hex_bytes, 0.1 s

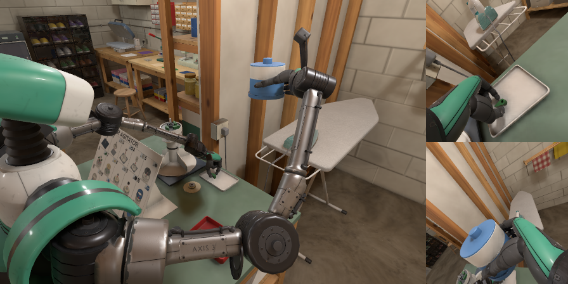R 173 215 726, -60 37 71, 76 1 64, 91, tips 15 -11 123, 20 96 126, 3 95 126, -13 93 122, -28 94 107. L 4 716 942, 0 100 0, -80 0 -59, 8, tips 15 -30 125, 15 -64 126, 7 -43 74, -10 -40 66, -21 -39 59. Base. Camera 738, 0 50 87, 100 0 0

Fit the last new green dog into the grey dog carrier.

80080080080080080034C800800800800800800800800800800800800800800800802804803800800800E97800800800800800800800800800800800800800800800800800800
